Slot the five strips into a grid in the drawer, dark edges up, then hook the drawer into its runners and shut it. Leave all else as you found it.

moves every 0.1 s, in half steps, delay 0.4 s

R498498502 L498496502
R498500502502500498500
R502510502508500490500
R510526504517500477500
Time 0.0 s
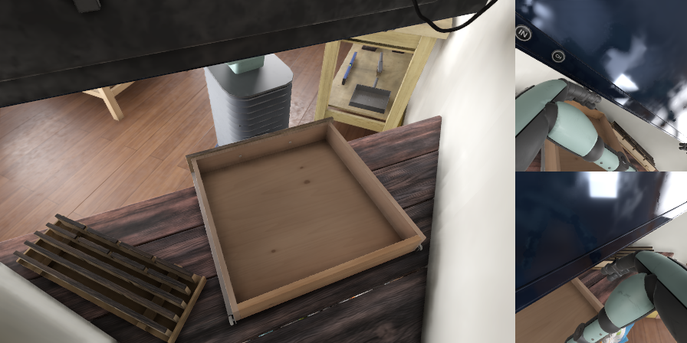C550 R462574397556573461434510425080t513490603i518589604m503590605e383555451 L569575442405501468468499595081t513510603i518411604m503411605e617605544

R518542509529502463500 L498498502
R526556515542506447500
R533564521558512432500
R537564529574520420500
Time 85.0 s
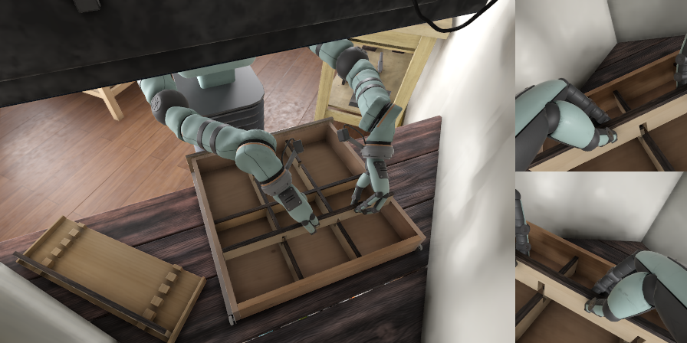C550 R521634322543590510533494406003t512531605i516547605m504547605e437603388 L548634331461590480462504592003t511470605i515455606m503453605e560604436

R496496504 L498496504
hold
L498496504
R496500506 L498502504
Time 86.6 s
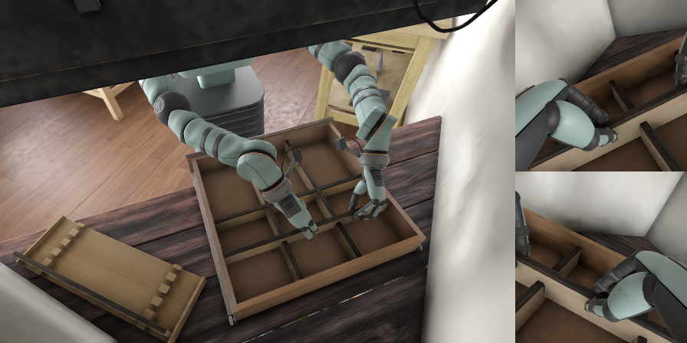C550 R521640322543590510533494406003t513531604i516547605m503547605e438605389 L548641331460590479462504592003t511470605i515455606m503453605e559607437

R496510504t502521491i501486494m501494498 L498510502e494498494
R496508504 L498508502
R496506504 L498506502
R498504504t501521491i497488495 L498504502
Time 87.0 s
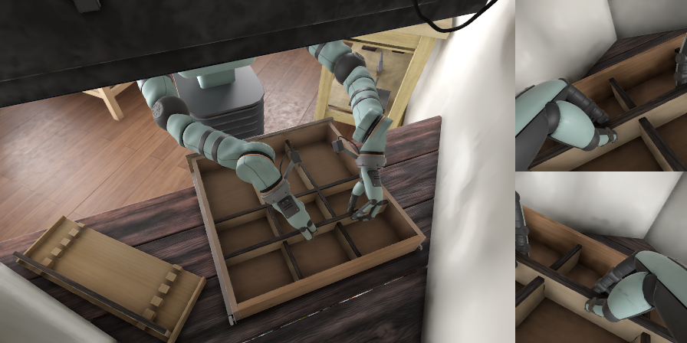C550 R521642323545589506533490406003t513531604i516547606m503547605e436609389 L548643332462589476461508592003t511470605i515454606m503453605e560609438

R498502504 L498504502
hold
Ri499486494m500493497
R498502502
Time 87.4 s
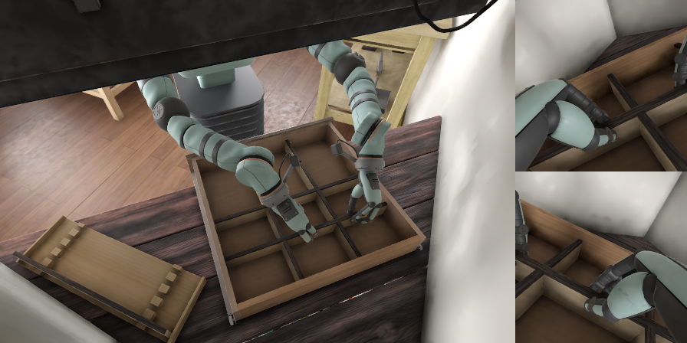C550 R521645322545589506533489406003t514531605i520547606m503547606e436609390 L548645332462589476461509592003t511470605i515454606m504453605e560609438

hold
hold
R498498502 L498500502
R498496502t500516494i499490496m501495498 L498496502t503483494i501515494m500505498
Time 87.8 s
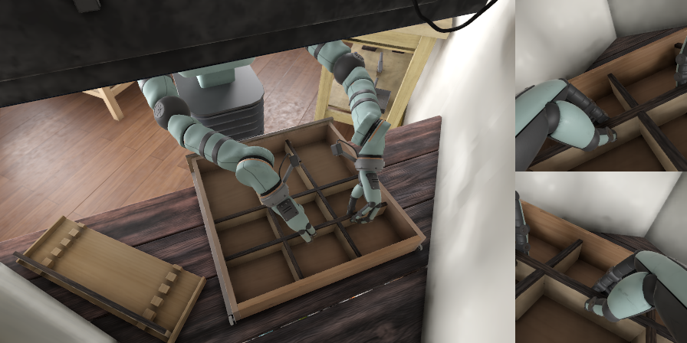C550 R521645323545589506533489406003t513532604i517548606m503548606e436609390 L548645332462589475461509592003t511470605i515454606m504453605e560609438

Rt500506498i500497499m500498499 Lt501494498i501505498m500502499
Rt500499500i500501500m500501500 Lt500501500i500499500m500499500
Ri500502500m500502500 Lt500501500
Rt500499500i500502500m500502500 Lt500502500i499498500m500498500
Rt500498500i500503500m500503500 Lt500502500i499498500m500497500
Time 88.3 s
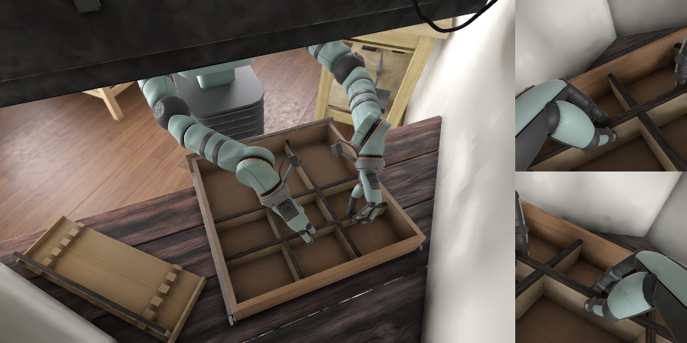C550 R521645322545589506533489406004t513531605i518547606m503547606e436609390 L548645332462589476461509592004t511470605i515454606m504453605e560609438

Rt500496500i500504500m500505500 Lt501505500i499494499m500494500
Rm500504500 Lt501503500i501494499m500496500
Rt499498500i499502500m500502500 Lt501501500i502496499m500498500
Ri499500500 Li502499500
R496494506 L498494502t501501500i502498500m500498500
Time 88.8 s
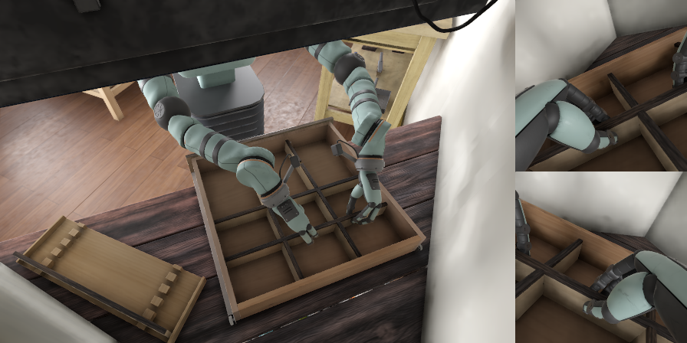C550 R521645322545589506533490406010t513528605i519551606m503550606e436609390 L548645332462589476461509592010t511473605i515451606m504450605e560609438

R496486504 L498486502t501507500i501493500m500493500
R494474504e498484492 L496474502t501510500i501490500m500490500
R490452502e490482486 L496462502
R478438499500504500500e480488485 L496456504
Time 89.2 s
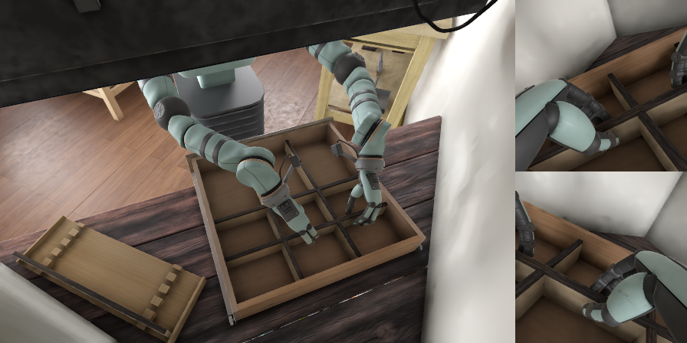C550 R521645322545589506533489406015t513525605i518553606m503553606e436609390 L548645332462589476461509592015t512475605i517447606m504447605e560609438

R446454494498510500500e453510481 L496454506
R416474484494516500500 L494454508
R401486481494520498500 L491458518498500498500
R397494479494522498500 L487466528
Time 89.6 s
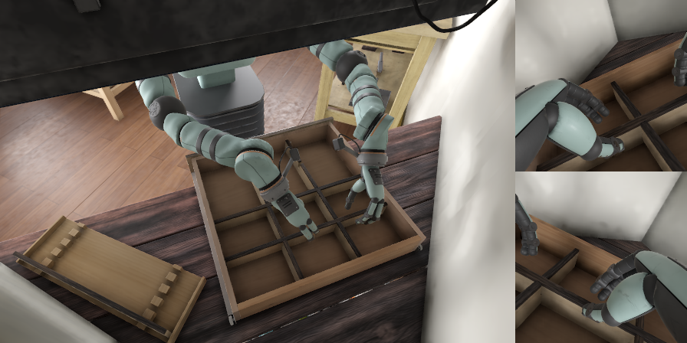C550 R520638322545589505532489406015t513525605i518553606m503553606e434607388 L548639332462589476461509592033t513483605i518437606m504438605e561607438

R397498479492522500500 L485474536498498500500
R399498479492522500500 L483482541496498500500
R401498479494522500500 L483488543496498500500
R399496477496522500500e436512504 L483488543496500500500
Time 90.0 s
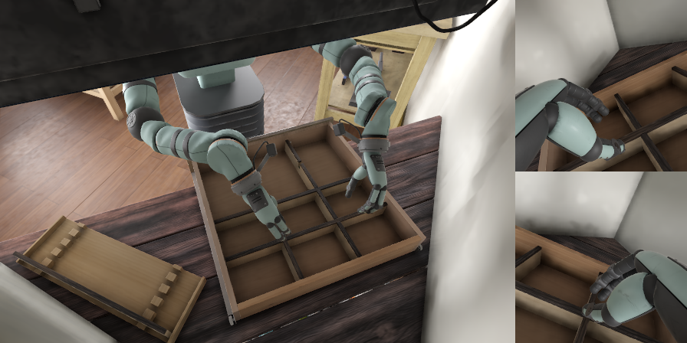C550 R502633318546589496520485403015t513525605i518553606m503553606e420612384 L547631334463590475461510592035t513484605i518437606m504437605e564604440

R399496477496520500500e436506504 L483488543496500498500
R401496477496520500500e440506508 L483488543496498498500
R401498479496520500500 L483488543
R401498479496520500500 L483488543498500500500
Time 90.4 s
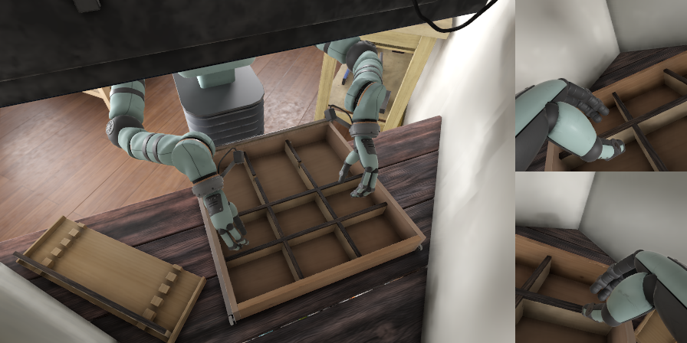C550 R480633312544588484503480402015t513525605i518553606m503553606e403619385 L544627343464589472460513591035t513484605i518437606m504437605e570604446

R401496477498520500500 L483488543496500500500
R401496477498520500500 L483488543496498500500
R401496479498520500500 L483488543496498500500
R401496479498520500500e456490511 L483488543496498498500
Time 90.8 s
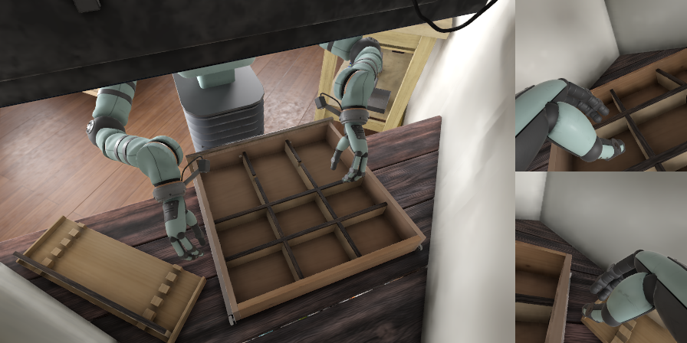C550 R458633307541588474488477403015t513525605i518553606m503553606e389621387 L540625352465588469459516590035t513485605i518437606m504437605e574605453

R403498477498518500500 L483490545
R403502477500518500500 L485488542496500500500
R403506479500518500500 L485488542496500500500
R405508479500518500500 L485488542496498498500
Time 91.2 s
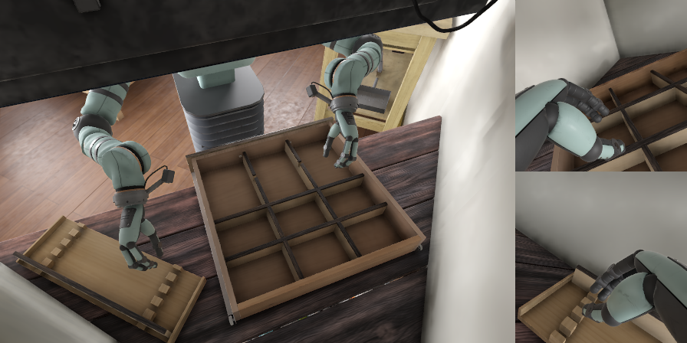C550 R436632301537587467474476407015t513525605i518553606m503553606e378621390 L536623361466587465458519589035t513485605i518437606m504437605e578606460

R413508480502516500500 L483490543
R430506484502514500500 L483488541498500500500
R452504489500510500500 L487490534496500500500
R472502495500506500500 L491492526
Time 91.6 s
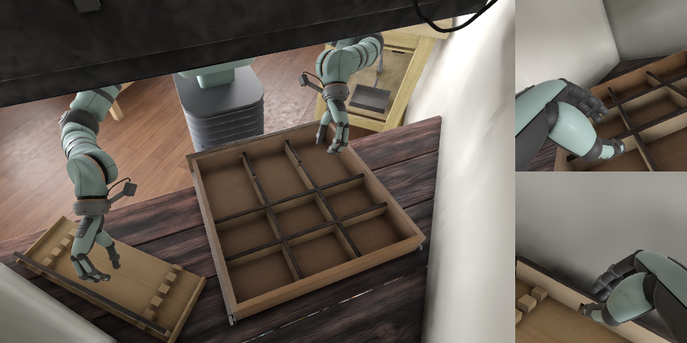C550 R415633295533587462461476411015t513525605i518553606m503553606e369619393 L533621370467586462457522587035t513485605i518437606m504437605e580605466

R486498498 L496496516
hold
hold
hold
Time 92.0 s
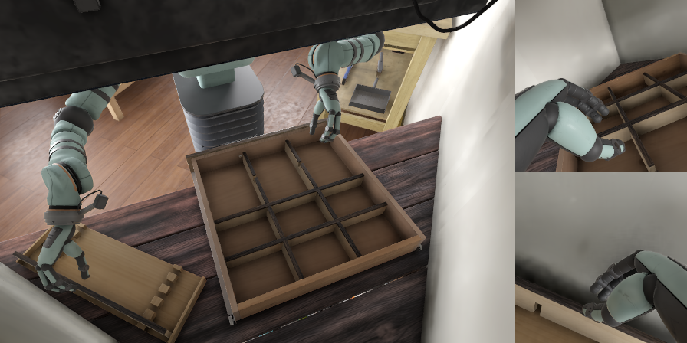C550 R401635292530587461453477415015t513525605i518553606m503553606e365618395 L530619377468586459456525586035t513485605i518437606m504437605e582605470

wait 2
R504496502 L500496502500498500500
R506496502 L502498502
R504496502
hold
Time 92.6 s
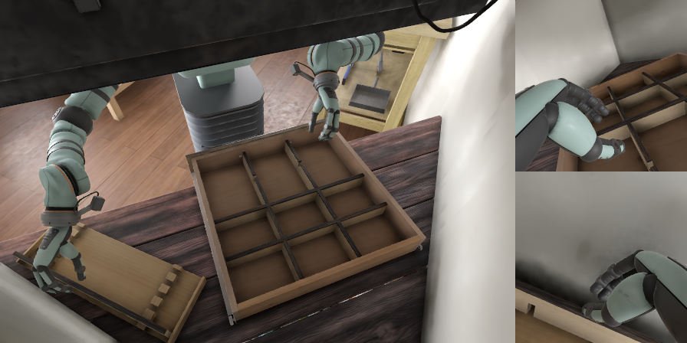C550 R400636292529587460453477415015t513525605i518553606m503553606e364618395 L530619378468586460456525587035t513485605i518437606m504437605e583604471

hold
R500506502498500500500
R498514502498502500500
R498520500498502500500e502506502
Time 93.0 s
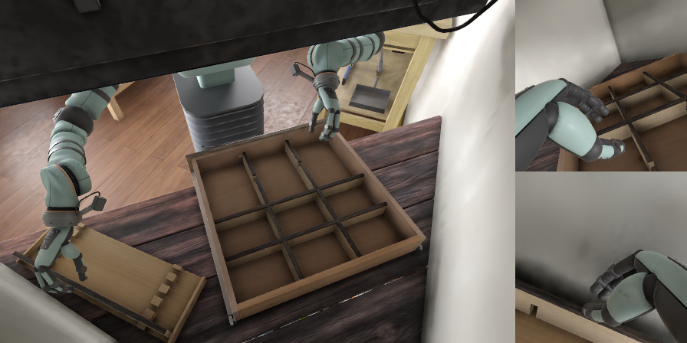C550 R400635291529587460453477415015t513525605i518553606m503553606e365618394 L530619378468586459456524586035t513485605i518437606m504437605e583605471

R498522502e502506502
R498522502498500500500e504508502
R500520502
R500512504500498500500
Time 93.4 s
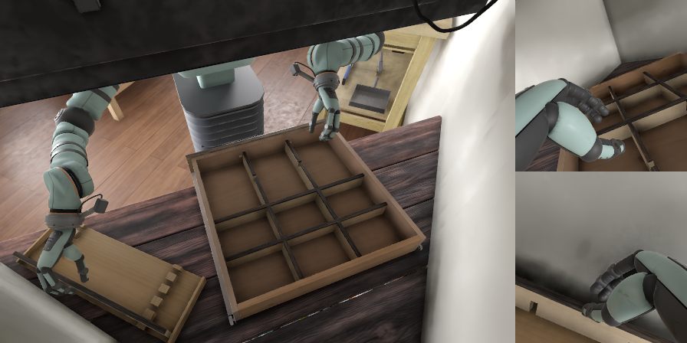C550 R400638291529587459452476415015t513525605i518553606m503553606e365619395 L530619378468586459456524586035t513485605i518437606m504437605e583605471

R500506504
R500500502500498500500
hold
hold
